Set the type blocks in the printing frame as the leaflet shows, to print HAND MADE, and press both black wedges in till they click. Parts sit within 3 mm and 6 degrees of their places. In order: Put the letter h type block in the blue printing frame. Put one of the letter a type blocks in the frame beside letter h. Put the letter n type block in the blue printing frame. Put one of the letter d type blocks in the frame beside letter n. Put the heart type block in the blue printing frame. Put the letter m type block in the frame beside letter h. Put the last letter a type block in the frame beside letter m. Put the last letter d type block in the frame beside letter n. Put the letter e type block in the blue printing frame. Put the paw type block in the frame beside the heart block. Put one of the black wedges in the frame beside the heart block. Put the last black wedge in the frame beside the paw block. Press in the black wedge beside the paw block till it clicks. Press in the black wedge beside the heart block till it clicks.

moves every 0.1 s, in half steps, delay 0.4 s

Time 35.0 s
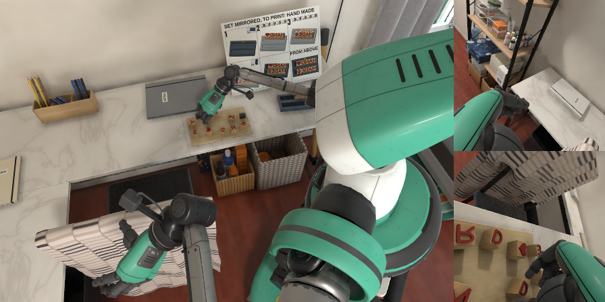C554 R469737458465592520449500414017t515525624i516570626m506543574r490540566l478539560e572690438 L438652298429560536529478593096t515512623i521394624m504394625r487393622l472396602e502633225

hold
Rt500504500i500494500
Rt500504500i500496500
Rt500501500i500499500
Rt501505498i501495498m500500499r500500499l501500499
Rt501509497i502490497m501500497r500500497l501500497
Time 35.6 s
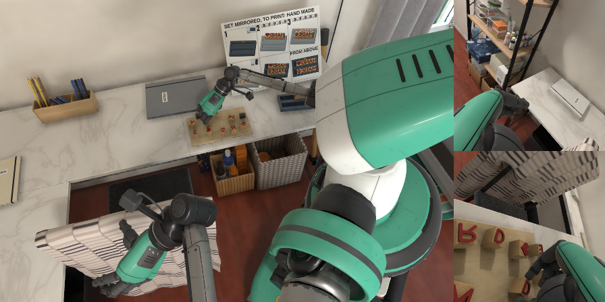C554 R469737458465592520449500414011t515528624i515565625m506543574r490540566l478539560e572691438 L438652298429560536529478593096t515512623i521394624m504394625r487393622l472396602e502633225

Rt501511497
R500484500i501490497m500500497r500500497l501500497
R501456502m500500497r500500497l501500497
R523442509501494502500m500500497
R561446519500486500500m500500497r500500497l500500498
R592462530500482500500m500500497l500500498
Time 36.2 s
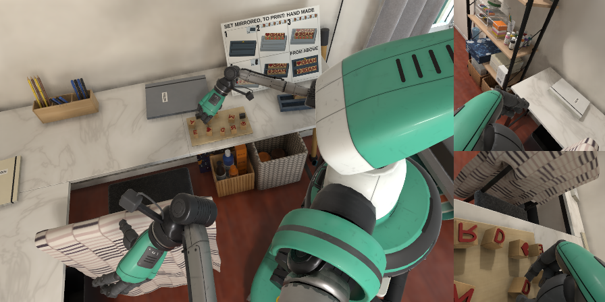C554 R469737458465592520449500414009t515529624i516564625m507543572r490540563l479539557e572690439 L438652298429560536529478593096t515512623i521394624m504394625r487393622l472396602e502633225

R608478538500478500500m500500497r500501497
R612492541499476498500
R613498540497476499500m500500497l500501499
R613500540499476498500
R613500540499476498500m500501498r499501499l500501499
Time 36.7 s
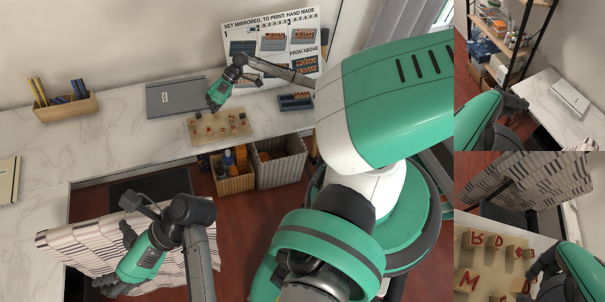C554 R484725462463591518458501409009t515529624i515563625m507543567r490540559l479539553e586687444 L438652298429560536529478593096t515512623i521394624m504394625r487393622l472396602e502633225

R613500540499476498500
R613500540499476498500
R613502540499476498500m500501500r500501499l500501499
R613506540499476498500
R612512538499476498500
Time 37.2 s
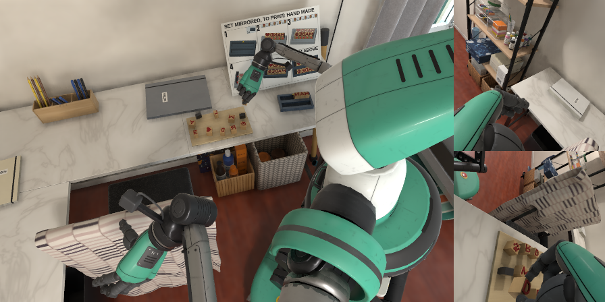C554 R514724473460591509479500402010t515529624i515563625m507544563r490541557l479540552e604682447 L438652298429560536529478593096t515512623i521394624m504394625r487393622l472396602e502633225

R611520539499478498500
R597522533499480498500
R576520526500484500500
R547514516502490499500
R522506507501496497500
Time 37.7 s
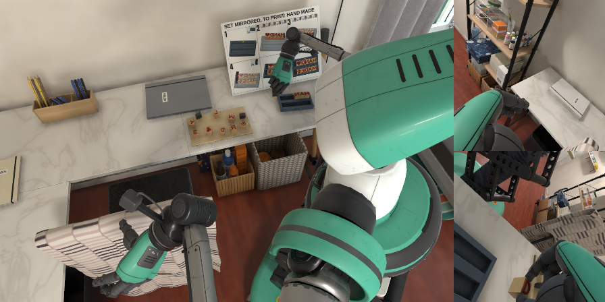C554 R544726483459591500500500400010t515529624i515563625m507545563r490542556l478541551e616674448 L438652298429560536529478593096t515512623i521394624m504394625r487393622l472396602e502633225

hold
hold
hold
hold
R497504499500498500500
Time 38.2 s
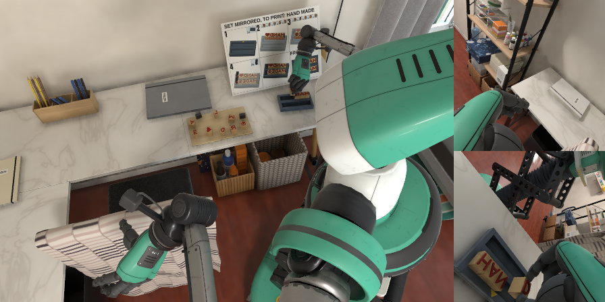C554 R558730488459591496510500401010t515529624i515563625m507545563r490542556l478541551e618673448 L438652298429560536529478593096t515512623i521394624m504394625r487393622l472396602e502633225

R494508502498496501500
R496516501
R500522500
R503524501
R503518501
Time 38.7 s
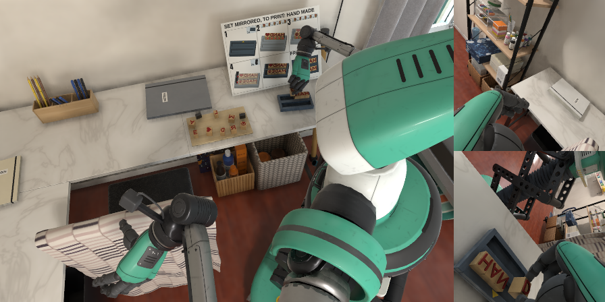C554 R558731488460591495512499401010t515529624i515563625m507545563r490542556l478541551e616674448 L438652298429560536529478593096t515512623i521394624m504394625r487393622l472396602e502633225

R506512501
R507510500
R506510501
R503508501
hold
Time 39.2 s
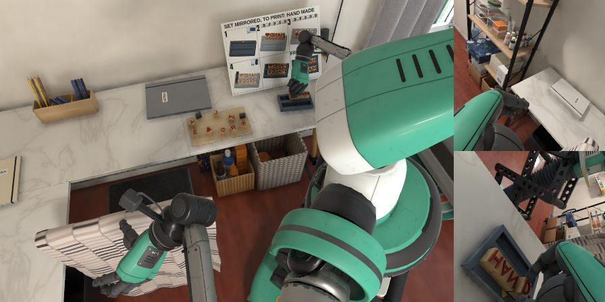C554 R558736488459591494512499401010t515529624i515563625m507545563r490542556l478541551e615676447 L438652298429560536529478593096t515512623i521394624m504394625r487393622l472396602e502633225

hold
hold
hold
hold
R502500499
hold
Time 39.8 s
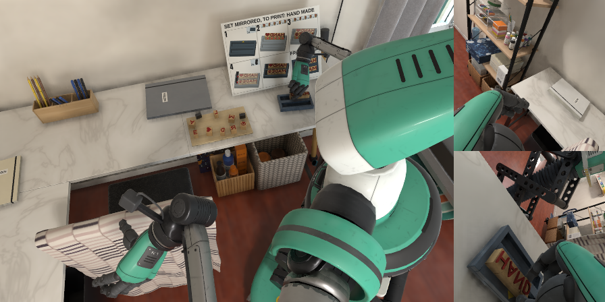C554 R559738488459591495512499401010t515529624i515563625m507545563r490542556l478541551e614676447 L438652298429560536529478593096t515512623i521394624m504394625r487393622l472396602e502633225

hold
Rt501509498i501491498r500501500
R502498499t501504499i501496499
R502496499t500499500i500501500r500499500
Rr500499500
R501492502t500499500i500502500
R500484500t500498500i500502500e506486506
R492464496500502500500i500502500
R481450489500510500500i500502500m500499502r500500501l500499501
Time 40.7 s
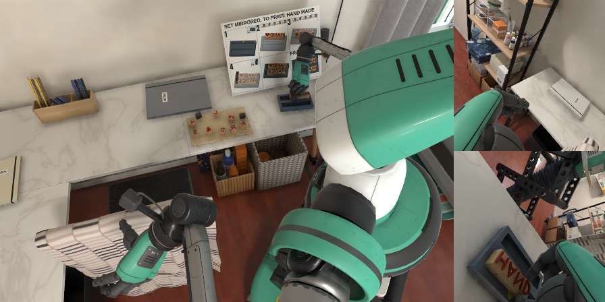C554 R559737488459591495512499401012t515528624i515564625m507545563r490542556l478541551e615676447 L438652298429560536529478593096t515512623i521394624m504394625r487393622l472396602e502633225

R448456472501528504500t500499500i500502500m500499505r500498503l501498503
R414474451500546507500t500499500m500498507r500499506l501499505
R398486441500556507500i500501500m500499507r500499504l500499503
R394492439501558509500i500501500m499500505l500500502
R392496440501558509500m499501503r500500502l500500502
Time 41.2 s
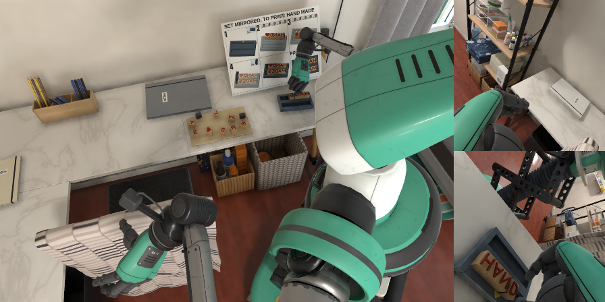C554 R556729486459591497506500400015t515526624i515567625m507544564r490541557l478541551e620672447 L438652298429560536529478593096t515512623i521394624m504394625r487393622l472396602e502634225

R392498443504558509500t500499500m500500502e509512489
R392500443506560508500m500500502r500500502
R393500442506560508500r500500502l500500502
R396500442506556508500r500500502e460530505
R397500444506552508500r500500502e445558496
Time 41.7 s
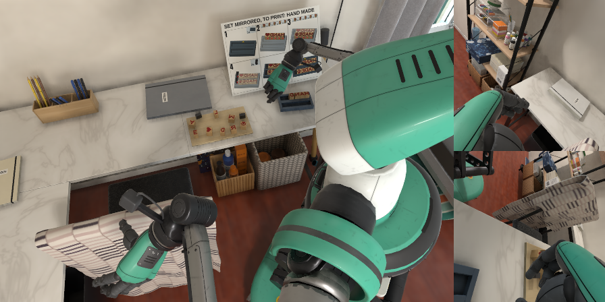C554 R528726472459589520456500410017t515525624i515570625m506543573r490540562l478539556e626674443 L438652298429560536529478593096t515512623i521394624m504394625r487393622l472396602e502634225

R397502444506552508500l501500501e423586479
R397504447507554507500e403606457
R395510448509554506500
R394516446511556505500
R403518449509550503500
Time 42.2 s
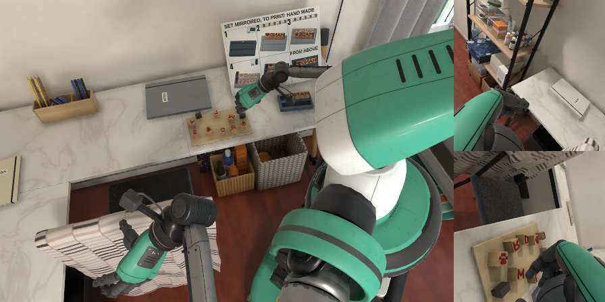C554 R501727457473586543417501444017t515524624i515570625m506543574r490540565l478539559e613685443 L438652298429560536529478593096t515512623i521394624m504394625r487393622l472396602e502634226

R424514459507538503500
R453508474506522501500
hold
R496500498503502501500
R500500500
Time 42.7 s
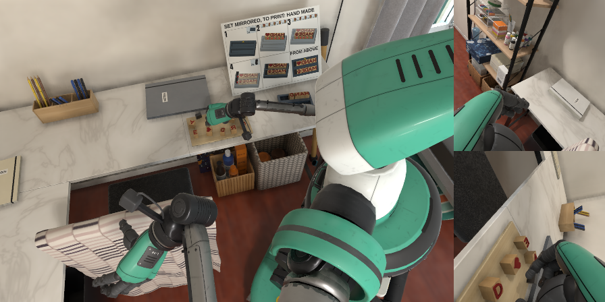C554 R475731445494583556401500489017t515524624i515570625m506543574r490540566l479539559e582706426 L438652297429560536528478593096t515512623i521394624m504394625r487393622l472396602e502634225

hold
R500504500
R500510500
R501518502500502500500
R501520502
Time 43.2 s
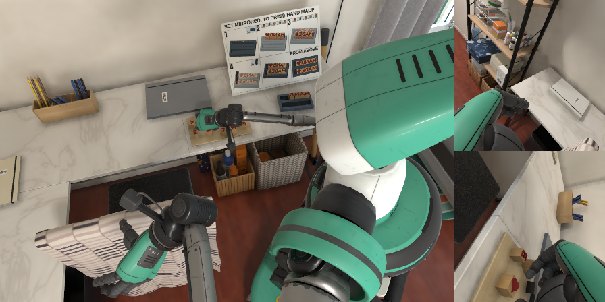C554 R471732442498581558400500496017t515524624i515570625m506543574r490540566l479539559e579707423 L438652298429560536529478593096t515512623i521394624m504394625r487393622l472396602e502634225

R500520500
R502516499
R502510499
hold
hold
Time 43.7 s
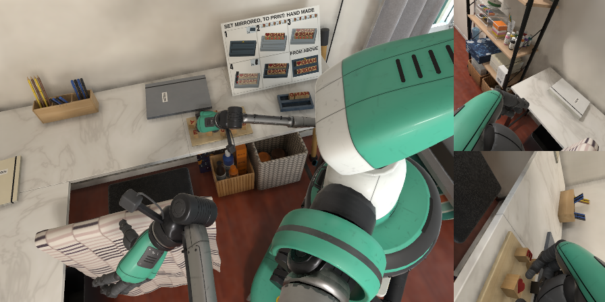C554 R471735443498581558400500497017t515524624i515570625m506543574r490540566l479539559e579707422 L438652298429560536529478593096t515512623i521394624m504394625r487393622l472396602e502633225

hold
Rt500504500i499496500
hold
Ri500496500
Rt500503500i500495500
Rt500503500i500495500
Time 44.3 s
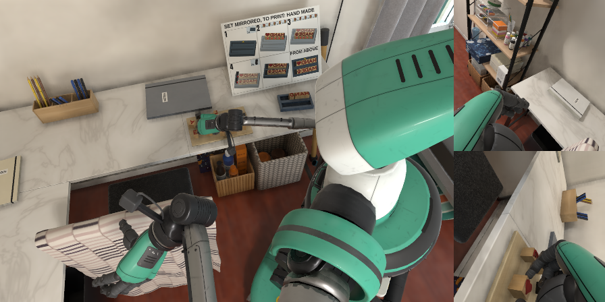C554 R471737442498581558400500496016t515525624i515569625m506543574r490540566l479539559e580708422 L438652298429560536529478593096t515512623i521394624m504394625r487393622l472396602e502633225

Rt500500501i500499500
R500482500t501503499i501496498
R501456502t501508498i501492498m500500497r500500498l500500498
R521442513500512500500t501511497i502489497r500500497
R552448530500530500500m500500497r500500497l501500497
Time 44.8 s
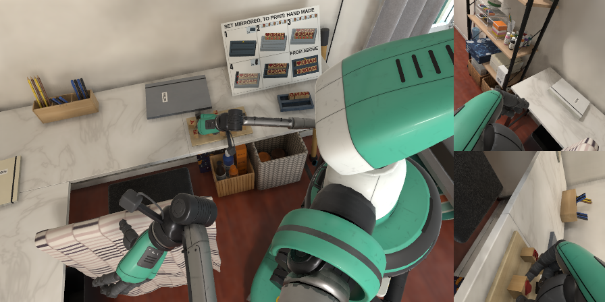C554 R471737442498581558400500496011t515528625i515565626m506543574r490540566l479539559e580708422 L438652298429560536529478593096t515512623i521394624m504394625r487393622l472396602e502633225

R577462542500544500500t501512497i502489497m500500497r500500497
R591478552500552500500m500500497r500500497l501500498
R597492558500556500500m500500497r500500497l500500498
R597498558500556500500
R597500558502556499500m500500497r500500497l500500498
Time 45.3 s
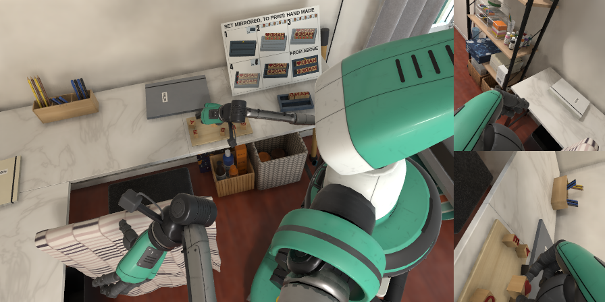C554 R481725448509582557401500515009t515529624i516563625m506543570r490540562l479539556e582707424 L438652298429560536529478593096t515512623i521394624m504394625r487393622l472396602e502633225

R598500560501558497500
R598500560501558497500m500500497r500501498l500501498
R598500560502556499500
R599504558502556499500m500501498r499501499l500501499
R599508558501556497500
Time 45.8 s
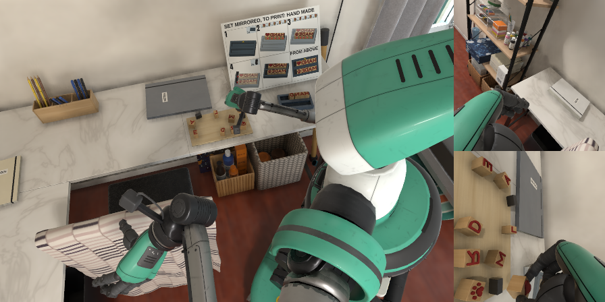C554 R509724463535582545422500562009t515529624i516563625m506544566r491540558l479540553e592709423 L438652298429560536529478593096t515512623i521394624m504394625r487393622l472396602e502633225

R598514560499556498500e519494507
R595520559500554500500m500501499r500501499l500501499
R582524551502546499500
R564522539501536497500
R539514522501522497500i501490497r500502499
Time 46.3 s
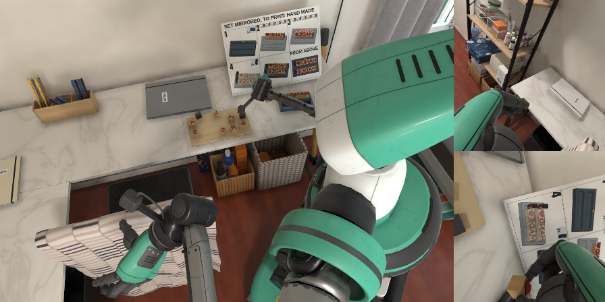C554 R536726478553582521463500593010t515529624i516563625m506545563r490541557l479541552e598708423 L438652298429560536529478593096t515512623i521394624m504394625r487393622l472396602e502633225

R516506509
hold
hold
hold
hold
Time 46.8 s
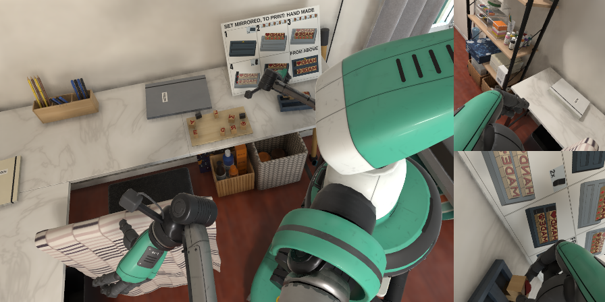C554 R550730486558581506489500599010t515529624i516563625m506545563r490543556l478542551e600708423 L438652298429560536529478593096t515512623i521394624m504394625r487393622l472396602e502633225

hold
hold
R500500500
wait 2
R501500504499504498500
R502504506501506497500
R502514503501504497500
R501522502
R503522501
R504518499
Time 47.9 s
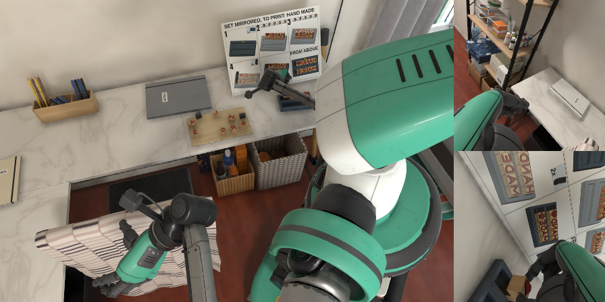C554 R550731487559581505491500600010t515529624i516563625m506545563r490543556l478542551e599708424 L438652298429560536529478593096t515512623i521394624m504394625r487393622l472396602e502633225

R506514501
R506510501
R504510499t503511497i501489497
R502506499
R502504499
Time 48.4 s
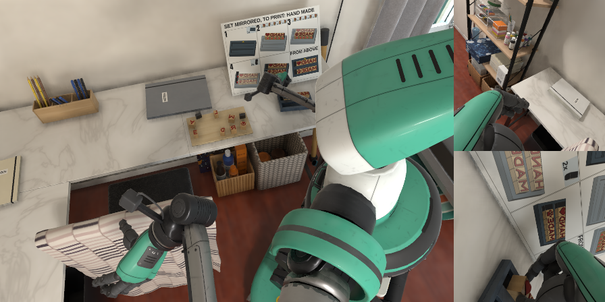C554 R551736487560580505492500600010t515530624i516564625m506545563r490543556l478542551e599708422 L438652298429560536529478593096t515512623i521394624m504394625r487393622l472396602e502633225

hold
hold
R502498499t501508498i501492498
Rt500503499i500497499
R502496499t500499500i500501500
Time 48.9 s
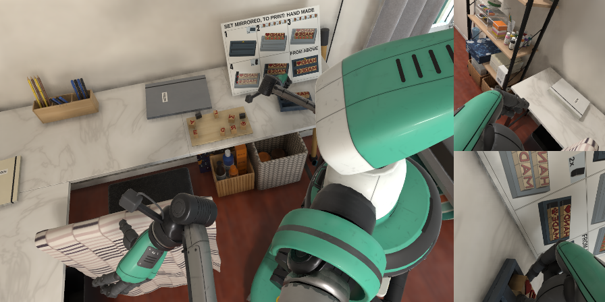C554 R552738487559580505492500600010t516530624i515564625m506545563r490543556l478542551e600709422 L438652298429560536529478593096t515512623i521394624m504394625r487393622l472396602e502633225

Rt500499500i500501500
R501492502t500498500i500501500
R500484500t500497500i500502500
R494464499499496503500t500497500i500503500
R487448499498488504500m500500502r500499502l500499501
R472454497498470508500m500499506r500496503l501497503
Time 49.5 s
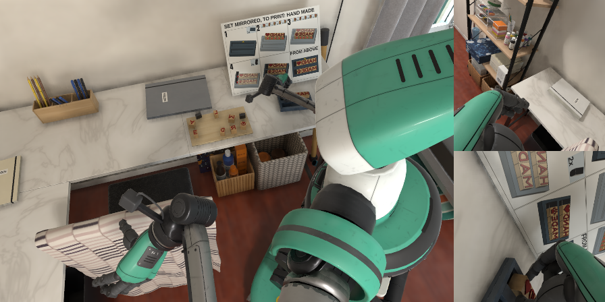C554 R552737487560580505492500600013t516528624i515566626m506545563r490543556l478542551e600709422 L438652298429560536529478593096t515512623i521394624m504394625r487393622l472396602e502633225

R458472495498452511500t499499500r500499505l500499504
R453486491498442511500r500499504l500499503
R453492488496440508500m500500502r500501505l500501504e543490503
R457498486496440505500m500500502l501499504e543486507
R459500486498438504500m500500502r500500503l501499504
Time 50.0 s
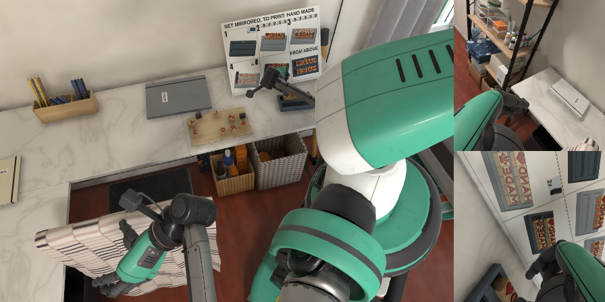C554 R546727487553584516471500596017t516525624i515569626m506544567r490540559l478540554e603707423 L438652298429560536529478593096t515512623i521394624m504394625r487393622l472396602e502633225

R461500485499438503500m500500502
R461500485498440501500m500500502r500499502
R461500485498440501500m500500502
R462500487498438501500m500500502
R462502487498438501500m500500502
